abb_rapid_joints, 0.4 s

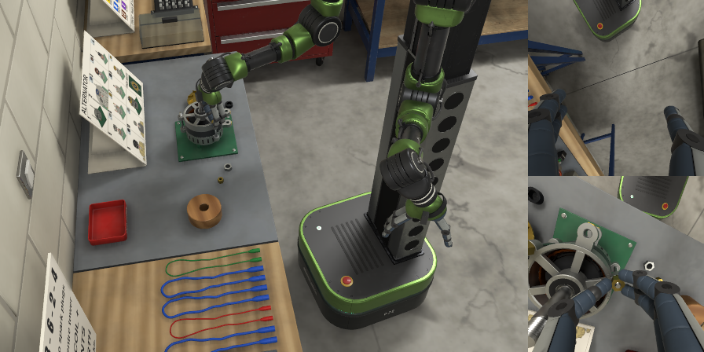R joints -9 7 82 -36 -84 -97, 515 -213 136, -3 5 -100, -31 95 6, 9, tips 0 -14 145, 12 12 146, -12 13 147. L joints 51 -14 124 -42 -106 -101, 198 481 256, 0 0 -100, -81 59 0, 126, tips 0 75 145, 12 -74 147, -12 -74 147. Torso joints 832. Base. Camera 798 1129 1439, -20 -62 -76, -94 34 -3
T_ROB_R: MoveAbsJ [-8.6,6.8,82.3,-36.4,-84.1,-97.4], vmax, fine, tool0;
T_ROB_R: g_MoveTo 9.3;
T_ROB_R: Set_thumb [0.0,-13.9,145.2];
T_ROB_R: Set_index [11.5,11.7,146.3];
T_ROB_R: Set_middle [-11.5,13.2,146.8];
T_ROB_L: MoveAbsJ [51.5,-14.3,123.8,-41.9,-106.4,-101.0], vmax, fine, tool0;
T_ROB_L: g_MoveTo 126.1;
T_ROB_L: Set_thumb [0.0,75.2,145.4];
T_ROB_L: Set_index [11.5,-74.1,146.5];
T_ROB_L: Set_middle [-11.5,-74.1,146.5];
Set_torso [831.8];
Set_base [0.0,0.0,0.0];

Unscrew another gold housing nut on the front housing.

T_ROB_R: MoveAbsJ [-3.6,-0.1,90.4,-12.8,-54.9,-158.4], vmax, fine, tool0;
T_ROB_R: g_MoveTo 0.0;
T_ROB_R: Set_thumb [0.0,-2.2,139.4];
T_ROB_R: Set_index [11.5,1.9,142.5];
T_ROB_R: Set_middle [-11.5,1.9,142.0];
Set_base [0.1,0.1,0.0];
